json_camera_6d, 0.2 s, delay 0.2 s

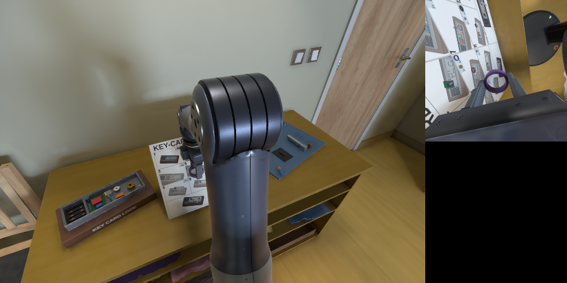R -58 101 715, 1 77 63, 40 58 -71, 49. Base. Camera 734, 0 -77 -64
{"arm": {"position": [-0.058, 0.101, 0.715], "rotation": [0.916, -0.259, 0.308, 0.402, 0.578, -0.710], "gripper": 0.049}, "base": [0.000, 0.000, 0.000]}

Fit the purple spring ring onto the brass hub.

{"arm": {"position": [-0.152, 0.126, 0.684], "rotation": [0.879, -0.305, 0.366, 0.477, 0.557, -0.680], "gripper": 0.039}, "base": [0.000, 0.000, 0.000]}
